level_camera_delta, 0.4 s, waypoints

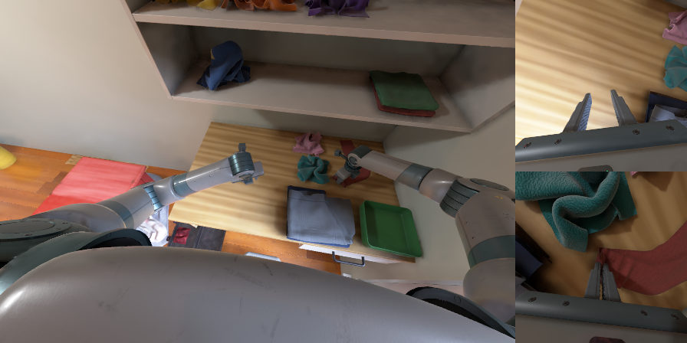R 448 823 448, 11 99 9, 82 -14 56, 5. L -36 692 389, 5 94 34, 96 -14 23, 45. Base. Head 10 58. Camera 1641, 0 85 53, 100 0 0

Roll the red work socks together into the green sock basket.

R503464499516500492498 L501499499500500500500 B500500500
